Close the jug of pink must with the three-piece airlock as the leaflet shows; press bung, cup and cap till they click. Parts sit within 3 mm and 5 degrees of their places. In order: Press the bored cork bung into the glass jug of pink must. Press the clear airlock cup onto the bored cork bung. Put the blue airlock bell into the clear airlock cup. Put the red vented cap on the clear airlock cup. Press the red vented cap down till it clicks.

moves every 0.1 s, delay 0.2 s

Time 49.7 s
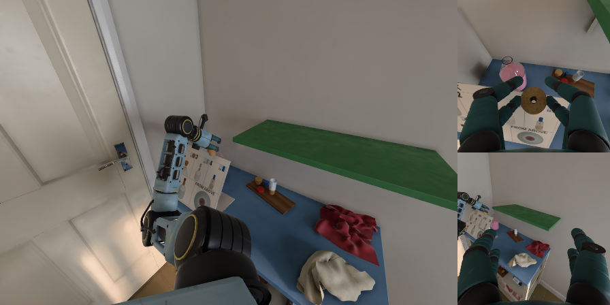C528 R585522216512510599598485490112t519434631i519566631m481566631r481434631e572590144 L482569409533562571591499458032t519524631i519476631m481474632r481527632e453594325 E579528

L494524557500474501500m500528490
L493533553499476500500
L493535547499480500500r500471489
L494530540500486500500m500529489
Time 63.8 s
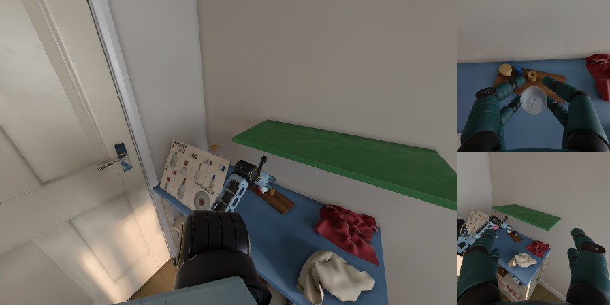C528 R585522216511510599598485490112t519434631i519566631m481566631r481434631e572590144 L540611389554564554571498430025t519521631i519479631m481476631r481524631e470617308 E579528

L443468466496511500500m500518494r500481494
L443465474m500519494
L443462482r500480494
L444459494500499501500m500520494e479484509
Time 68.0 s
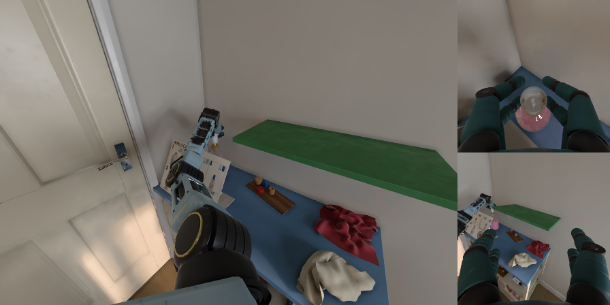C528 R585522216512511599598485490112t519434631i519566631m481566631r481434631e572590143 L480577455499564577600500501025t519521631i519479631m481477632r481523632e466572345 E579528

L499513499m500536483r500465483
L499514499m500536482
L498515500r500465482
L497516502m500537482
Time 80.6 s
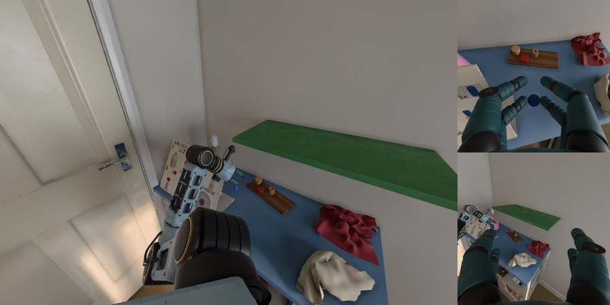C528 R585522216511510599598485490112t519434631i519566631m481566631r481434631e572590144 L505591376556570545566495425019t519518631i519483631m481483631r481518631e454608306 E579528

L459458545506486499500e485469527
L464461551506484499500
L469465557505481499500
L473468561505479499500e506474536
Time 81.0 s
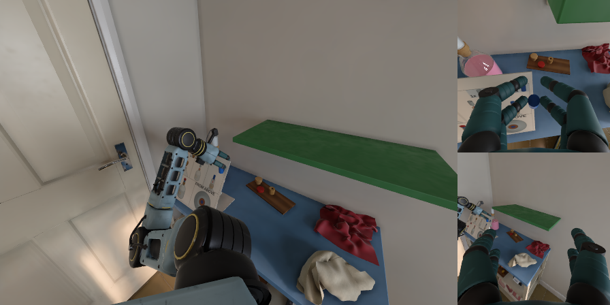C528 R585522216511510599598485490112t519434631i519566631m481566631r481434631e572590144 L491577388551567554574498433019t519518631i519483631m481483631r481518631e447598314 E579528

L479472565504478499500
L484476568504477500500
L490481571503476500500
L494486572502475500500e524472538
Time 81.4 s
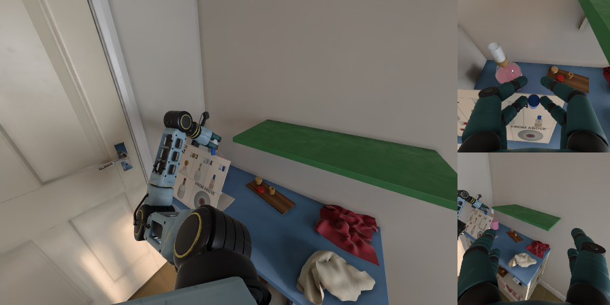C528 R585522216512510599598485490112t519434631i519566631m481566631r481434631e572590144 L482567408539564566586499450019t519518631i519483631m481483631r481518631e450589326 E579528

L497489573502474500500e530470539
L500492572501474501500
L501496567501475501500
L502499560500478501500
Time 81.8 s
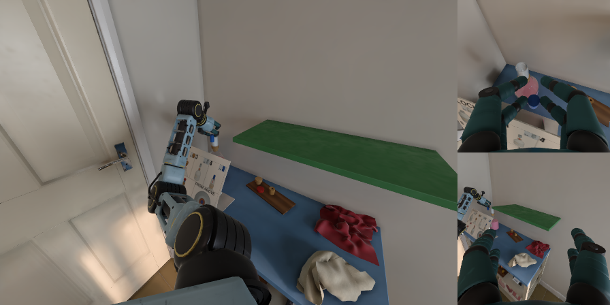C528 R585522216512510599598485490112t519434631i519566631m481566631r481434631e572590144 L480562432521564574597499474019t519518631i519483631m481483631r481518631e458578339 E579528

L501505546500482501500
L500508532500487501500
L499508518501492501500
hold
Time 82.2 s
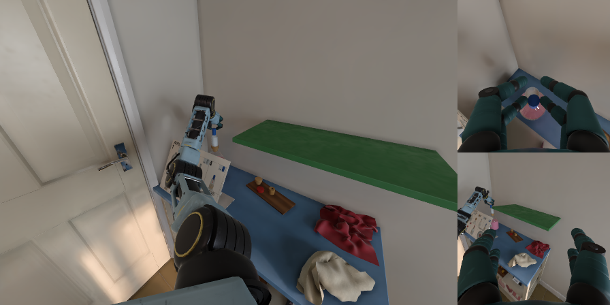C528 R585522216512511599598485490112t519434631i519566631m481566631r481434631e572590143 L481563451503565576600500496019t519518631i519483631m481483631r481518631e468568347 E579528

hold
hold
hold
L498502499
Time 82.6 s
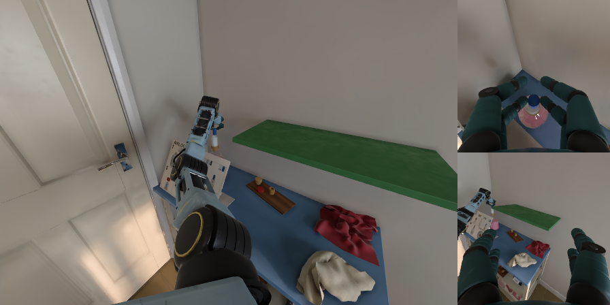C528 R585522216512511599598485490112t519434631i519566631m481566631r481434631e572590143 L481565455499564576600501501019t519518631i519483631m481483631r481518631e469567347 E579528

L497506498
L497512498
L497517498
L499517499
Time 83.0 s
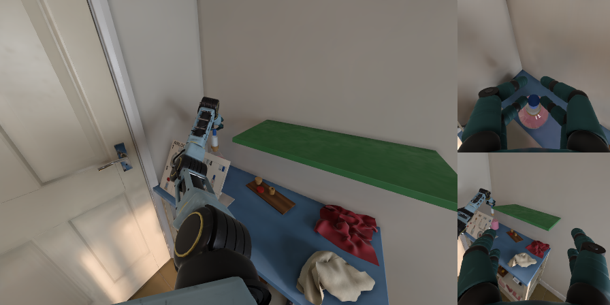C528 R585522216512511599598485490112t519434631i519566631m481566631r481434631e572590143 L480567455498564577600501501019t519518631i519483631m481483631r481518631e468568347 E579528

L499515499
L500511499
L499508498
hold
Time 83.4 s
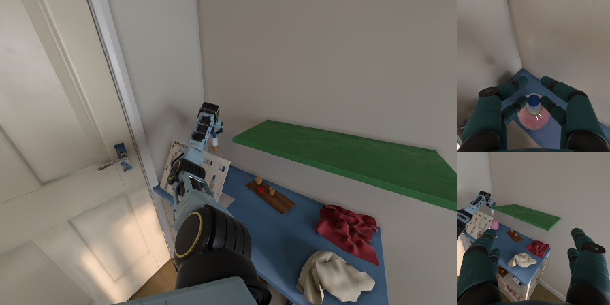C528 R585522216512511599598485490112t519434631i519566631m481566631r481434631e572590143 L480572455498564577600501501019t519518631i519483631m481483631r481518631e467571346 E579528

hold
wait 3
L499498499t500501500i500499500m500499500r500501500
Lt500502500i500498500m500498500
Li500497500m500497500r500502500
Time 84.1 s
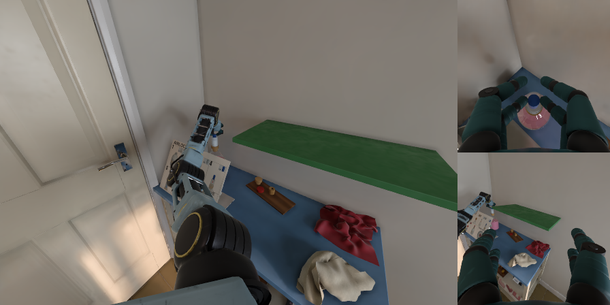C528 R585522216512511599598485490112t519434631i519566631m481566631r481434631e572590143 L480573455499564577600501501019t519518631i519483631m481483631r481518631e467572345 E579528

Lm500498500
Lt500501500
hold
hold
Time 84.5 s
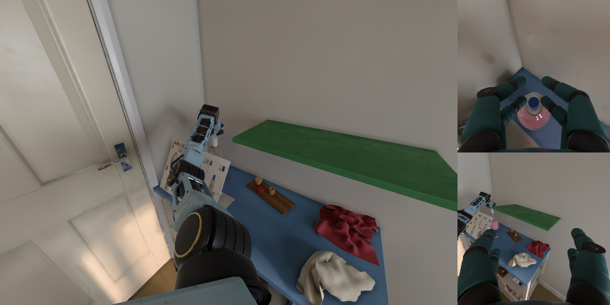C528 R585522216512511599598485490112t519434631i519566631m481566631r481434631e572590143 L480573455499564577600501501023t519520631i519480631m481480631r481520631e467572345 E579528

L499491494t500512500i500488500m500488500r500512500
L499484488500502500500t500517500i500483500m500483500r500517500
L499482476501506500500
L498486465501511499500
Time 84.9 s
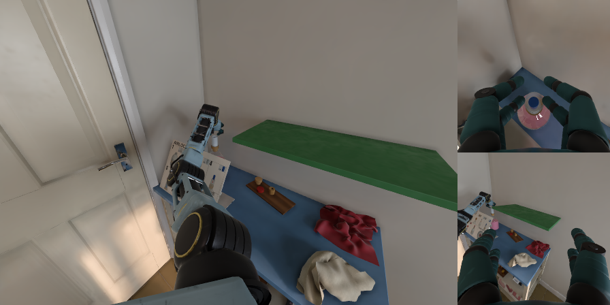C528 R585522216512511599598485490112t519434631i519566631m481566631r481434631e572590143 L480571453499564577600501501042t519530631i519471631m481472631r481528631e466572345 E579528

L497494452501517499500e474528477
L497500443501521499500e471533470
L499505436501524499500
L501508432501525499500
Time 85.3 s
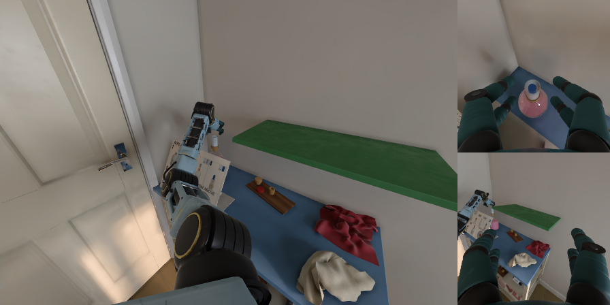C528 R585522216511511599598485490112t519434631i519566631m481566631r481434631e572590143 L480568440511563577599500485057t519537631i519463631m481463631r481537631e459580339 E579528

L504511430501526499500
L507513429501527499500e487535461
L511516429501527499500e490533461
L516517430500526499500
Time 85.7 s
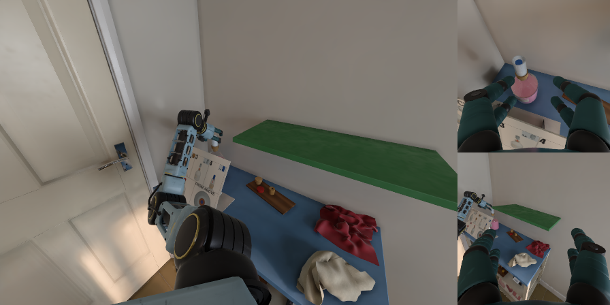C528 R585522216511511599598485490112t519434631i519566631m481566631r481434631e572590144 L482571419532561573591501459058t519537631i519463631m481463631r481537631e453592326 E579528

L521518431499525499500
L527518433499524498500
L533520437498523498500
L538521440497522498500
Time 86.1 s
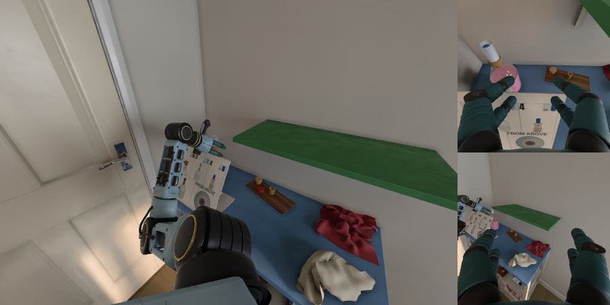C528 R585521216512511599598485490112t519434631i519566631m481566631r481434631e572590144 L488576396551560562577501436058t519537631i519463631m481463631r481537631e452602314 E579528

L543523447497520498500
L546525455497518497500
L547528467497514497500
L546531480498510497500
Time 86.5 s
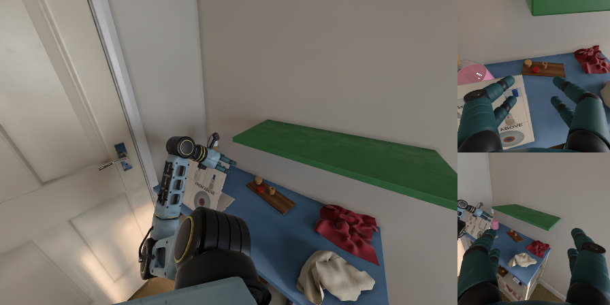C528 R585522216512511599598485490112t519434631i519566631m481566631r481434631e572590144 L502584378564560549561498421058t519537631i519463631m481463631r481537631e456610305 E579528

L545535494499505497500
L545538507500501497500
L544540520501496498500
L543541532502491499500
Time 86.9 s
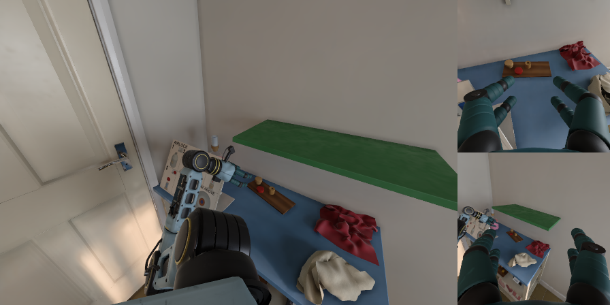C528 R585522216512511599598485490112t519434631i519566631m481566631r481434631e572590144 L517595375569558543555496417058t519537631i519463631m481463631r481537631e461616299 E579528

L540541542503487500500
L536539549503484500500
L533537553503482501500
L530536555503481501500
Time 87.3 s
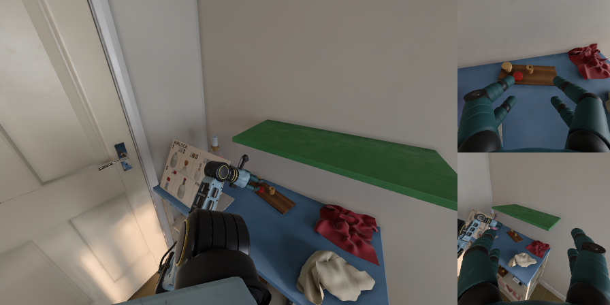C528 R585522216512511599598485490112t519434631i519566631m481566631r481434631e572590144 L530608387564557552564497423058t519537631i519463631m481463631r481537631e469619301 E579528

L528537555502482501500
L526538551502483501500
L522537542502487501500
L516534530502491501500
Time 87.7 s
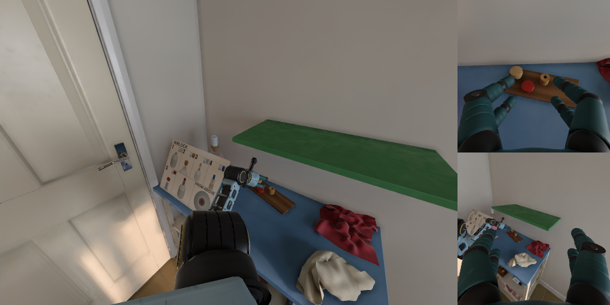C528 R585522216512511599598485490112t519434631i519566631m481566631r481434631e572590144 L539620406552556564578499437058t519537631i519463631m481463631r481537631e480620308 E579528

L509523517
L504512507501497500500
L501504502
hold
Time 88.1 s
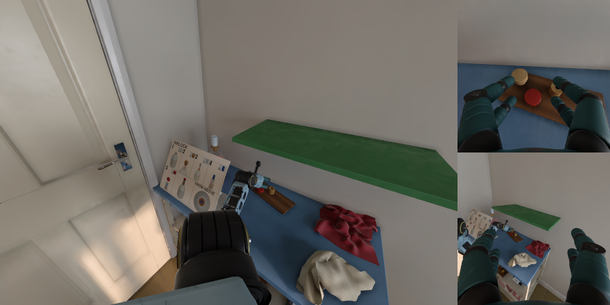C528 R585522216512511599598485490112t519434631i519566631m481566631r481434631e572590144 L543629414547556569583500444058t519537631i519463631m481463631r481537631e486621310 E579528

hold
hold
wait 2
L499500500
hold
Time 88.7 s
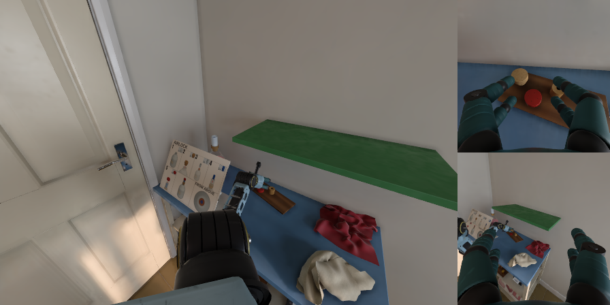C528 R585522216512511599598485490112t519434631i519566631m481566631r481434631e572590144 L544629414546556569583500444058t519537631i519463631m481463631r481537631e487621310 E579528

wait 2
L501509503e498498503
L504520507500501500500e500498504
L506529511
L506532512
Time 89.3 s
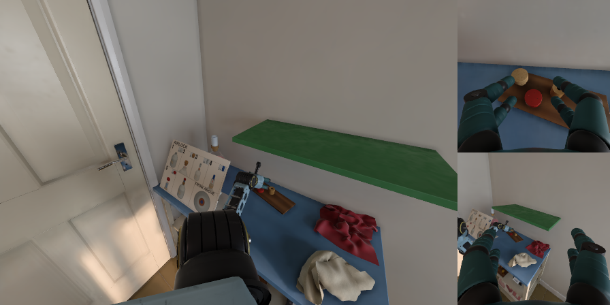C528 R585522216512511599598485490112t519434631i519566631m481566631r481434631e572590144 L544631415546556569583500444058t519537631i519463631m481463631r481537631e486620311 E579528

L506528510
L505522507
L503513504
hold
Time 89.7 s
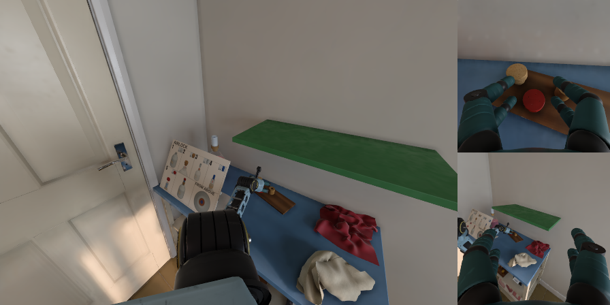C528 R585522216512511599598485490112t519434631i519566631m481566631r481434631e572590144 L546641418547556569583500444058t519537631i519463631m481463631r481537631e489620312 E579528

hold
hold
hold
Lt500488500i500512500m500512500r500488500
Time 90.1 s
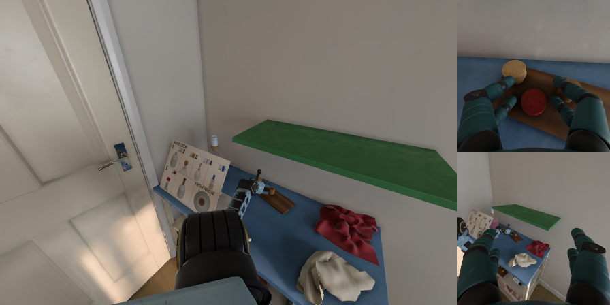C528 R585522216512511599598485490112t519434631i519566631m481566631r481434631e572590144 L547643419547556569583500444058t519537631i519463631m481463631r481537631e489620312 E579528

hold
L499498499t500489500i500512500m500511500r500489500
Lt500494499i500511498m500511498r500489498
Lt500487495i500522492m500524492r500476492
Lt500480492i500532485m500536484r500464484
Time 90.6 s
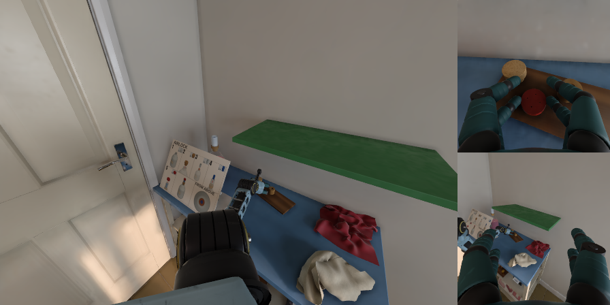C528 R585522216512511599598485490112t519434631i519566631m481566631r481434631e572590144 L547643419547556569583500444034t519525631i519475631m481472632r481528631e489620312 E579528

Lt500486495i500521490m500532487r500468487
Lt500510504i500484506m500503500r500497500
Lt500514506m500504500r500496500
Lm500505500r500495500
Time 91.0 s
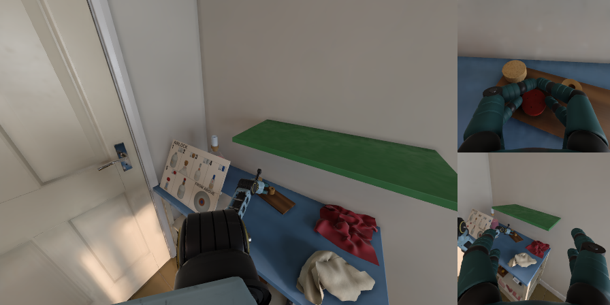C528 R585522216512511599598485490112t519434631i519566631m481566631r481434631e572590144 L547643419547556569583500444000t519510626i519498622m481473631r481527631e489620312 E579528

Lm500507500r500493500
Lm500508499
Lr500492499
Lm500509498r500491498
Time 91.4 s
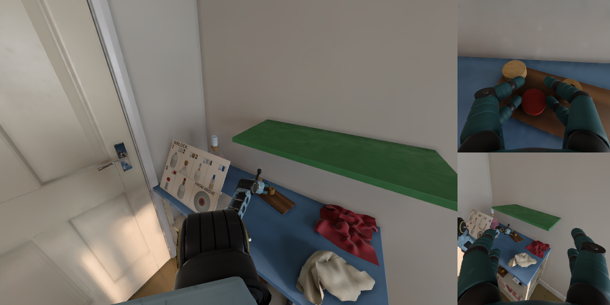C528 R585522216512511599598485490112t519434631i519566631m481566631r481434631e572590144 L547643419547556569583500444030t519523631i519477631m481472632r481528632e489620312 E579528

L499494499m500510498r500490498
L498484498m500511498r500489498
L496473492499502500500m500511497r500489497
L492464483498505500500m500512497r500488497
L486458471498508501500m500513497r500487497
